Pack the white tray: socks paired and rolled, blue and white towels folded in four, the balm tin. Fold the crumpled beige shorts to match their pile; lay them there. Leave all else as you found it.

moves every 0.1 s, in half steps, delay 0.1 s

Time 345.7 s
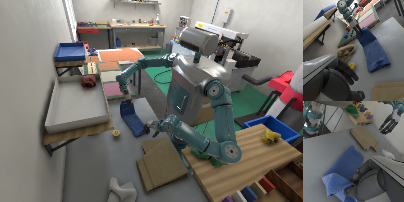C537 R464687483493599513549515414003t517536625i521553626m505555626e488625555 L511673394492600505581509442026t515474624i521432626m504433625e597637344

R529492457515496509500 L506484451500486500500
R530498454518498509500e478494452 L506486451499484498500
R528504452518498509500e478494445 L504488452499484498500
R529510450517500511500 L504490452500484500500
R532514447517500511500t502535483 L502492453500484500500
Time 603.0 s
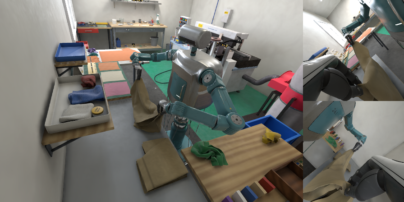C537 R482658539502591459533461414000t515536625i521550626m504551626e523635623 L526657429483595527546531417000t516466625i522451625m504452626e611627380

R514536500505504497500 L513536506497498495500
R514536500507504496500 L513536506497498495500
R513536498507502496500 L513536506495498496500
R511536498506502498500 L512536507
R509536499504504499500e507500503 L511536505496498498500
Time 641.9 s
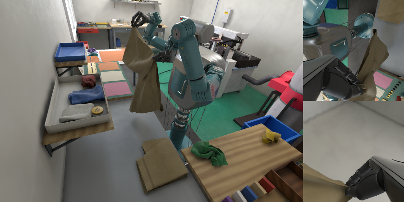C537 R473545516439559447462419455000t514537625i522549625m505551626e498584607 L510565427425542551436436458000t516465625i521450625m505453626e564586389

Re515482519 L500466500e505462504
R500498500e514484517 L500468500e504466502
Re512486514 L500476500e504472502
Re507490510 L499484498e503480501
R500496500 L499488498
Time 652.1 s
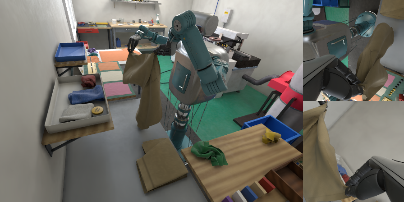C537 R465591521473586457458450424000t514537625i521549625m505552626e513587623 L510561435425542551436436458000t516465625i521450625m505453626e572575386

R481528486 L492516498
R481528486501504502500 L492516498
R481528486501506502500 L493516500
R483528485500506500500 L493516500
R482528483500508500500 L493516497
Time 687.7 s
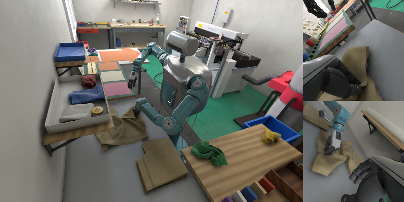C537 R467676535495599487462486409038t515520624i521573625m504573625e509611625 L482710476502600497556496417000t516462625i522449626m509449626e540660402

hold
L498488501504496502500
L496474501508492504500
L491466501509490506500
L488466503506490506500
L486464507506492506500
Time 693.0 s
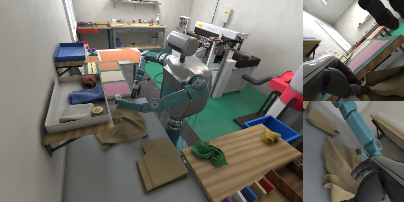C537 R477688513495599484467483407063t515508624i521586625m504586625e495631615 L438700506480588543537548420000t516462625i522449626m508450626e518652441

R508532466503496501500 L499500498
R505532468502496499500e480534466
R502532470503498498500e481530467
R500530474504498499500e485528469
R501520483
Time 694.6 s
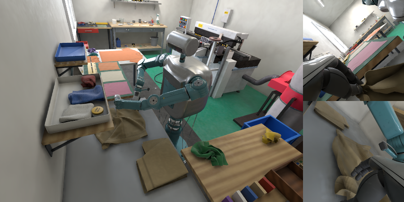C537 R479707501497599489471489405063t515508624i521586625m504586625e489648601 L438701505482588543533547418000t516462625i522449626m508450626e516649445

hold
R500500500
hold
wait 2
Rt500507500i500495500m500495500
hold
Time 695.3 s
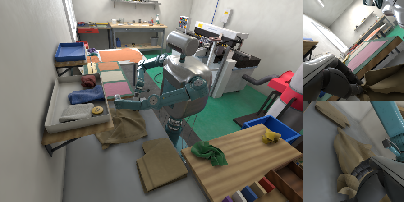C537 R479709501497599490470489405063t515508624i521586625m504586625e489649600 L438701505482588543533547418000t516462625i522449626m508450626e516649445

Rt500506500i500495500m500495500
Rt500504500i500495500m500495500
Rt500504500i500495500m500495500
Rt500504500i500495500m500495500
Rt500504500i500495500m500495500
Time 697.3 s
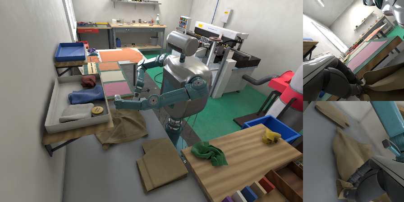C537 R479709501497599490470489405006t515533625i521553626m504554626e489649600 L438701505482588543533547418000t516462625i522449626m508450626e516649445

Rt500507499m500493499
Rt501508498i499495498m500497499
Rt502521492i498487494m501492495
Rt504532486i497480490m502489493
Rt504535483i496478488m502487493
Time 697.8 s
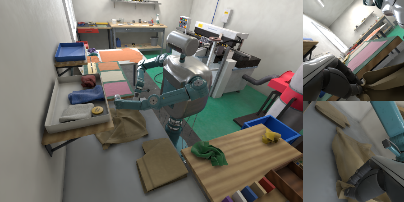C537 R479709501497599490471489405000t515536625i522548625m505551626e489649600 L438701505482588543533547418000t516462625i522449626m508450626e516649445

hold
Rt504534484
Rm503490494
hold
hold
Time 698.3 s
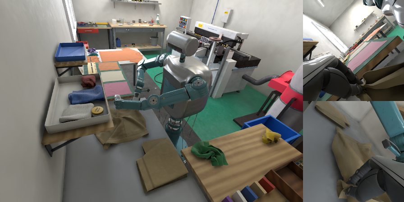C537 R479709501497599490471489405000t514538624i522548625m503549625e489649600 L438701505482588543533547418000t516462625i522449626m508450626e516649445

hold
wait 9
R508486509500490500500
R517472518500480500500
R517466522500476500500
R513470523502476499500
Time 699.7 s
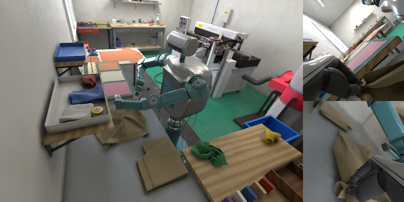C537 R481705503497599489480489403000t514538624i522548625m503550625e488644604 L438701505482588544533547418000t516462625i522449626m508450626e516649445

R509476525502476499500
R503480527500476500500
R498484530499474498500
R493486533501472497500
R489488538502472499500
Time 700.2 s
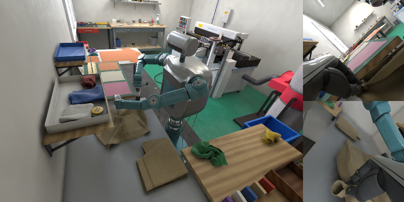C537 R483700511500599489502489401000t514538624i522548625m503549625e489634609 L438701505482588544533547418000t516462625i522449626m508450626e516649445

R489492541500472500500
R490494540500472500500
R489496538500472500500
R489498534500472500500
R487502530500472500500
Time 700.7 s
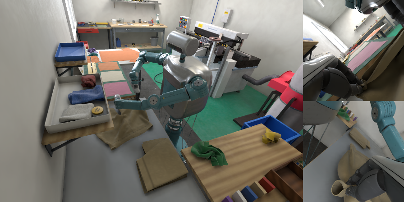C537 R480698521503599490527489404000t514539624i522548625m503549625e491629612 L438701505482588544533547418000t516462625i522449626m508450626e516649445

R484506527502474499500
R482506524502474499500
R479508523500474500500
R480510520500476500500
R486508512500486500500
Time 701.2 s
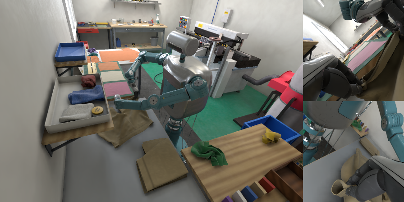C537 R475700528505599491549489414000t514539624i522548625m503549625e489631610 L438701505482588543533547418000t516462625i522449626m508450626e516649445

hold
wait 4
R501500502
hold
R501502502
hold
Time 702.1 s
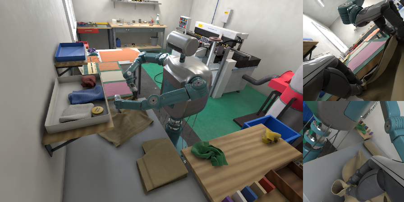C537 R474700529506599491553489416000t513539624i522548625m503549625e489631609 L438701505482588544533547418000t516462625i522449626m508450626e516649445

R500500500
hold
hold
L497508499501498502500
L497516499503494501500
L497522499503490501500
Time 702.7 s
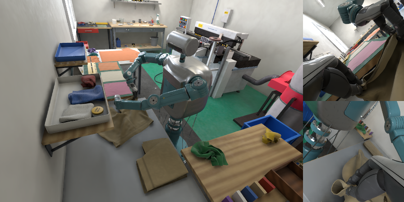C537 R474700529506599491553489416000t513539624i522548625m503549625e489631609 L437702505481588544535548419000t516462625i522449626m508450626e517649446

L497526499503488501500
L497524499503490501500e507514496
L497520499501492502500e503508498
L497512499501494502500e503504498
hold
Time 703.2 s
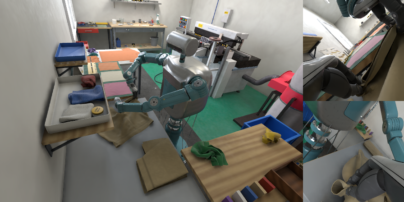C537 R474700529506599491553489416000t513539624i522548625m503549625e489631609 L436707505477587544541550423000t516462625i522449626m508450626e518652446

hold
hold
Li497523489
Lt502475489i498510495m496505496
Lt500498497i500494499m497492499
Lt500515499i500481499m498480500
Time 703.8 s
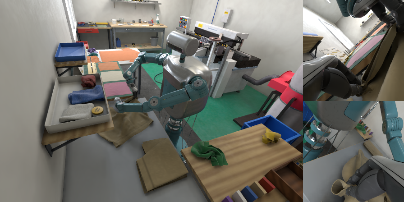C537 R474700529506599491553489416000t513539624i522548625m503549625e489631609 L437707505477587544541550424000t515461625i521446626m505448625e518653446

Lt500519500i500481500m499483500
Lt500518501i500484500m499485500
Lt500508500i500494500m499494500
Lt500502500
hold
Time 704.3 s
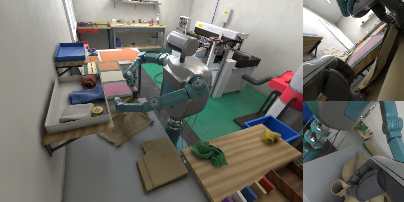C537 R474700529506599491553489416000t513539624i522548625m503549625e489631609 L437707505477587544541550424037t515479624i521427625m504428625e518653446

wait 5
L499498498
L499486496497498499500
L503476491496496498500
L508468487495494496500e499490429
L508464487495492496500e494476430
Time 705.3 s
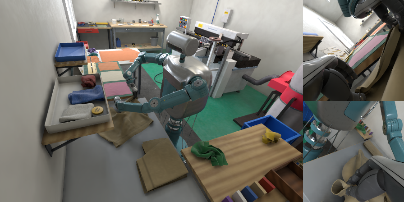C537 R474700529506599491553489416000t513539624i522548625m503549625e489631609 L437704504477588542543548423037t515479624i521427625m504428625e518652436

L509466489495494496500
L508472490496496498500
L503484493497496499500
hold
L500498500
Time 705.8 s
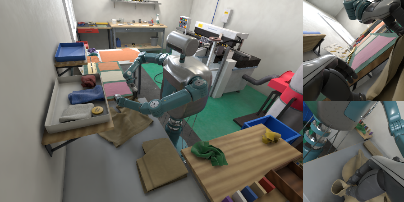C537 R474700529506599491553489416000t513539624i522548625m503549625e489631610 L438697501476590537548544424037t515479624i521427625m504428625e517647427

hold
hold
hold
Le506512506
Le511524509
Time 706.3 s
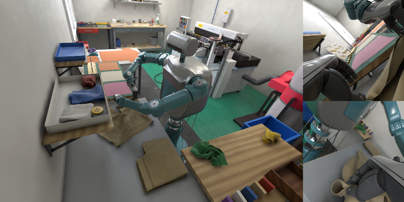C537 R474700529506599491553489416000t513539624i522548625m503549625e489631609 L438697501476590537548544424037t515479624i521427625m504428625e518648427

Le512528511
Le512530511
Le513530513
Le514530517
L515494490499498498500t500504500i500496500m500496500e517524489
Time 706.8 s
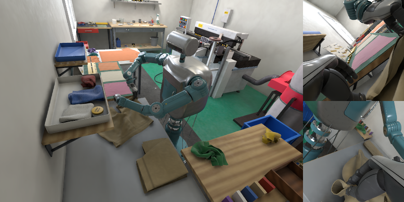C537 R474700529506599491553489416000t513539624i522548625m503549625e489631609 L438697501477590537548544424037t515479624i521427625m504428625e521655430

L540484474494492494500e523510437
L560476460491488494500t500503500i500497500e529498406
L568474458491486494500e532494411
L566478459492486491500e539504431
L567482460492486491500e543512445
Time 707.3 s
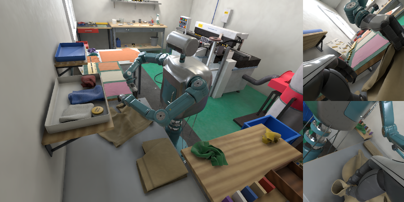C537 R474700529506599491553489416000t513539624i522548625m503549625e489631609 L453692491478593528558536427044t515483624i521424625m504424626e529657411

L566486461492486491500
L566490461490486492500
L567496463492488491500
L565500464493488493500
L565502464494490492500
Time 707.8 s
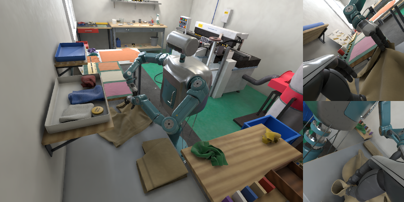C537 R474700529506599491553489416000t513539624i522548625m503549625e489631609 L471690481481596519569527432044t515483624i521424625m504424626e541660400

L566504466494490492500
L566506466494490492500
L567506468496490493500
L567508468494492494500
L567512468494492494500
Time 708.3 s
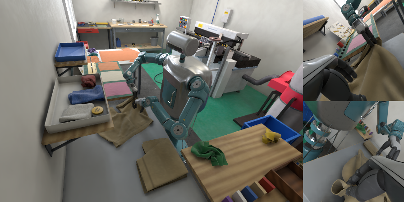C537 R474700529506599491553489416000t513539624i522548625m503549625e489631609 L489691472485598512576519438044t515483624i521424625m504424626e555661391

L567514470494490492500
L565516471494490492500
L566520473496490493500
L568524472496490493500
L553520479496492493500
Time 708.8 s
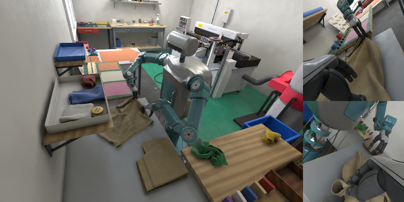C537 R474700529506599491553489416000t513539624i522548625m503549625e489631609 L507696464490599507583512445044t515483624i521424625m504424626e570662385

L525510491
hold
L500500500
hold
hold
L505508504500498500500
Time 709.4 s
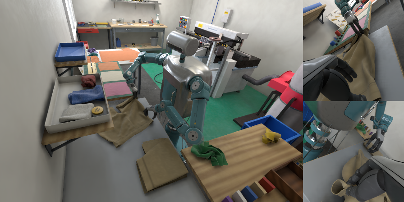C537 R474700529506599491553489416000t513539624i522548625m503549625e489631609 L511697462492599506584510446044t515483625i521424625m504424626e573661385

L515522509499494498500
L519530511498492497500
L519530511498490497500
L513530508498490497500
L509530506498492497500e503514512
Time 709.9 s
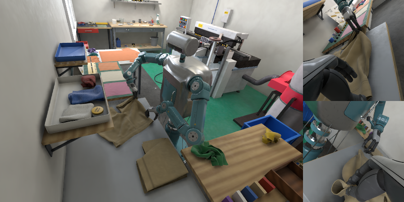C537 R474700529506599491553489416000t513539624i522548625m503549625e489631609 L514703464494600504587508452044t515483625i521424625m504424626e576667389

L504530502498494497500
L502530499
L503530501
L501528502
L500520500
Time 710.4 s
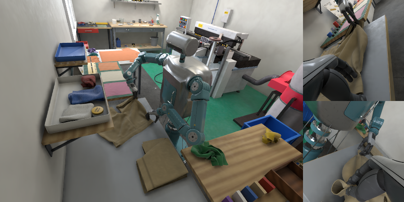C537 R474700529506599491553489416000t513539624i522548625m503549625e489631609 L516711465495600503589505455044t515483624i521423625m504424626e578669390

hold
hold
hold
L497508499t500494500i500505500m500505500
L496508501499500503500
L494508502t500494500i500505500m500505500
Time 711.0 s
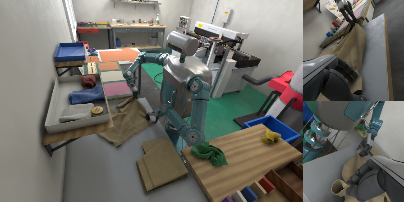C537 R474700529506599491553489416000t513539624i522548625m503549625e489631609 L515712465495600503589506454042t515483625i521426625m504427625e578669391

L492508503502500503500i500505500m500505500
L492508503502500503500i500505500m500505500
L492510503i500505500m500505500
L492510503501500504500t501498500i500505500m500506500
L493510500502500506500i500505500m500506500
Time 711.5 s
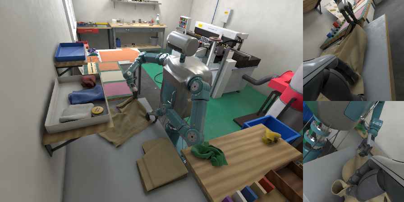C537 R474700529506599491553489416000t513539624i522548625m503549625e489631609 L514712466493600503589507454036t514485625i521433626m504435626e577669391

L493510500504500507500i500506500m500506500
L494510502504498507500i500506500m500506500
L494512502503498508500t500496500i500506500m500506500
L494512502504500509500i500506500m500506500
L493514500504500509500i500506500m500506500
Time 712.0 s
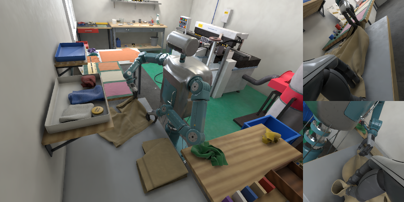C537 R474700529506599491553489416000t513539624i522548625m503549625e489631609 L512711467489599506588512454033t514490625i521442626m504444626e578670391

L494514499503500508500i500507500m500506500
Lt501494499i500507499m500506499
L496516501503500505500i500508498m500506499
Lt501486499m500502499
Lt502472497i499511495m501505497
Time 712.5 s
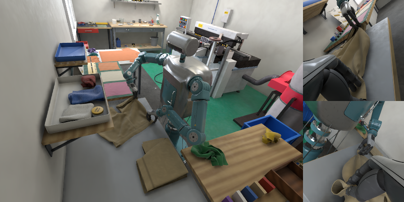C537 R474700529506599491553489416000t513539624i522548625m503549625e489631609 L512711467487599507588514454026t514493624i521452625m504452625e579669391

Lt503460493i498516492m501508495
Lt504461490i498517491m501509495
Lt503474492i498513493m500508497
L499508498t503474491i498514492
Lt503472490
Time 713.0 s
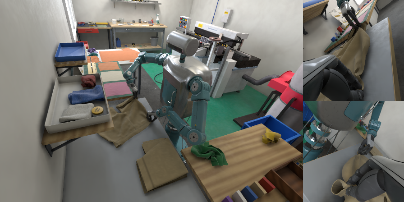C537 R474700529506599491553489416000t513539624i522548625m503549625e489631610 L512712467486599508587516454000t515471623i520459622m505459622e580670391

Lm500505497
L499508498t503471489
L501506497
L502504496
L502502496t503471489
L503500498
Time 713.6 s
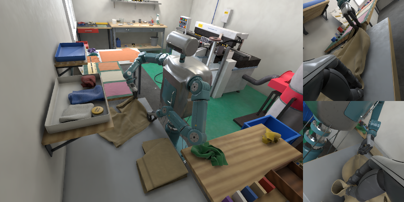C537 R474700529506599491553489416000t513539624i522548625m503549625e489631610 L512712467486599508587516454000t516470623i520458622m505458623e581669391

L503500498
L502498499
L502494499
hold
hold
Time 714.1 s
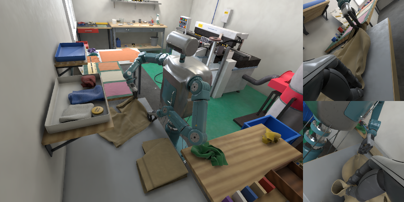C537 R474700529506599491553489416000t513539624i522548625m503549625e489631610 L513711466486599508588516455000t516469623i521458623m505458623e581669390

hold
R502504496 L498492494499498498500
R505508489 L498486489498498497500
R507512486e491502489 L497486485497498495500
R506514484 L499488484497498495500
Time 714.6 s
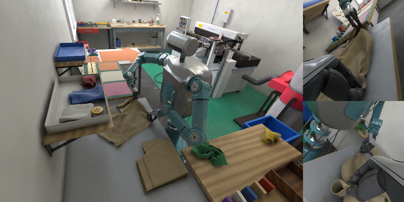C537 R475702527506599491553489416000t513539624i522548625m503549625e488632608 L512709464488599506588514455000t516469623i521458623m505458623e580668389

R507516481 L499488484498498494500
R508518480 L500490481
R508516480 L500492478498502497500
R508516480 L500494478499504498500
R508516480 L500496478500506500500
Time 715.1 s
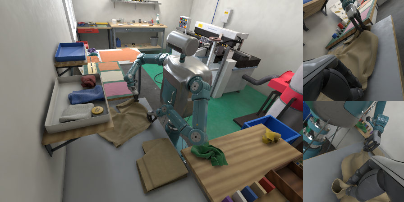C537 R477706522506599491553489416000t513539624i522548625m503549625e485635605 L512707459491599505589510455000t516469623i521458623m505458623e580663385

R507514481 L501498476500506500500
R506514484 L501498473500506500500
R504512488 L502498474500506500500
L502498484
R502504499
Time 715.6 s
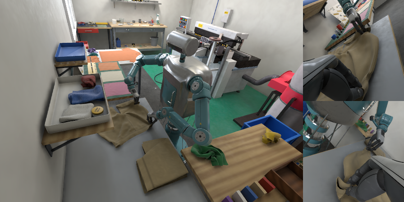C537 R478709518506599491553489416000t513539624i522547625m503550625e484637602 L513706453491599505586510450000t516468623i521458623m505458623e582657381

L499500498
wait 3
Rt505530486i496480490
Rt504519492i498490495m501497497
Rt502502498i499508501m501508499
Rt502492500i499515501m501512500
R500502500t502490501i499514500m501512500
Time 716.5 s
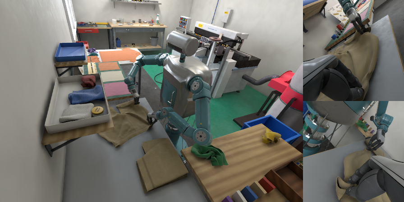C537 R478709518506599491553489416000t513539623i522552625m504555625e484637602 L513706453491599505586510450000t516468623i521458623m505458623e582657381

Rt501489501i499512499
Rt501492501i500506500m500505500
Ri500502500m500501500
Ri500501500
Rt500507499i500498500m500498500
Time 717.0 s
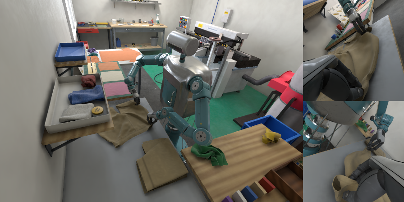C537 R478709518506599491553489416023t516527624i521565625m504565625e484637602 L513706453491599505586510450000t516468623i521458623m505458623e582657381

Rt500514497i500495499m500497499
Rt501520494i500490497m500495498
Rt501516495m500495498 L501500497
Rt500507498i500496499m500497499 L503500491
Rt499500500i499500500m500499500 L505500482500502500500
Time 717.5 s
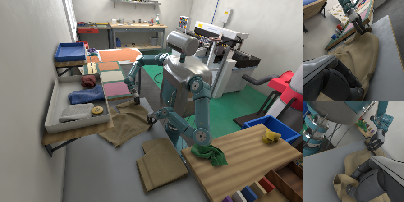C537 R478709518506599491553489416000t517543621i521558623m504559623e484637602 L513706453491599505586510450000t516468623i521458623m505458623e583656380

Rt499497501i500501501m500501501 L507500474500504500500
Rt499496502i500502501 L507500471500504500500
Rt499495502i500503501m500501501 L508500468500504500500
Rt499495502 L509500470500504500500
Ri500502501 L508500473500504500500
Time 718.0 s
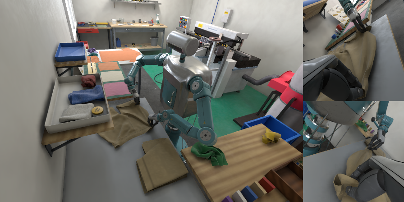C537 R478709518506599491553489416007t516539623i521561624m504561625e484637602 L515706446491599505584510447000t516468623i521458623m505458623e588649376

Rt500497501 L506500479
hold
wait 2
Rt500498500
hold
Ri500509500
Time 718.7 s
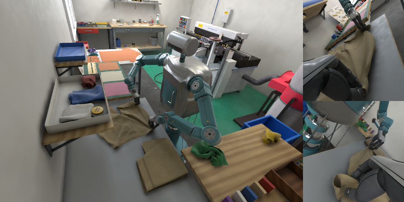C537 R478709518506599491553489416011t515535624i521562625m504561625e484637602 L516706442491599506584510446000t516468623i521458623m505458623e589647375

Ri500510500
Ri500511500
Ri500512500
Ri500511500
hold
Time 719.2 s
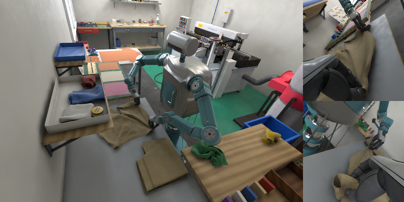C537 R478709518506599491553489416020t516535624i521578625m504561625e484637602 L516706442491599505584510446000t516468623i521458623m505458623e589647375

hold
hold
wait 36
R499494503t500501501i500495500m500496500
R499488506
R498488504t500502500i500495500m500496500
